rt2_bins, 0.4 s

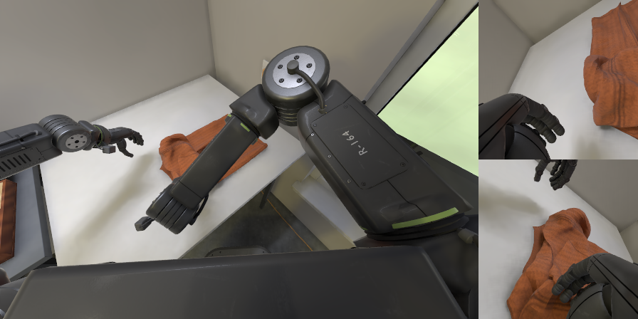R 308 150 857, 0 -1 -100, 96 27 0, 42, tips 13 12 104, 18 66 105, 4 67 105, -10 67 102, -23 69 92. L 493 352 869, 0 0 -100, -95 30 0, 42, tips 13 -12 104, 18 -66 105, 4 -66 105, -10 -67 102, -23 -69 92. Base. Head -3 56. Camera 124 -1 1324, 56 -3 -83, -5 -100 0

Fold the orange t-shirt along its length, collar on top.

0 127 129 126 128 129 126 121 128 128 128 128 128 128 128 128 128 128 128 128 128 128 128 127 129 126 128 128 124 121 128 128 128 128 128 128 128 128 128 128 128 128 128 128 128 128 128 128 128 128
